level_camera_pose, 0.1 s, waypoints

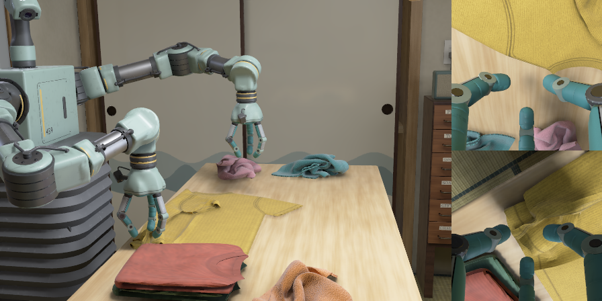R -195 426 1198, 0 100 0, 93 1 37, 42, tips 0 -29 146, 25 15 147, -24 14 147. L 57 331 1586, 1 100 0, -95 1 -32, 42, tips 0 29 146, 25 -14 146, -25 -15 146. Base. Camera 1290, -1 20 98, 100 3 0
R451607550500600500593501537042t500500500i500500500m500500500 L514583647501600500405501468042t500500500i500500500m500500500 B500500500

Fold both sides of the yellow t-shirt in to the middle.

R451600550500600500594501535044t500499500i501501500m499501500 L514583647501600500405501468043i501499500 B500499500
